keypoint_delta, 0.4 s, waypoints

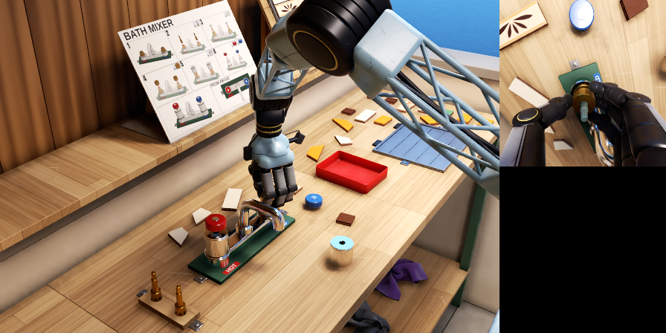R 34 736 1154, -1 100 0, 49 0 -87, 34, tips 0 -28 175, 30 19 176, 0 30 178, -30 19 175. Camera 820, -1 49 87, 100 2 0

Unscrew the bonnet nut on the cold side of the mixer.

R501499499489499464511499537t500510497i500501501m500489498r500501501
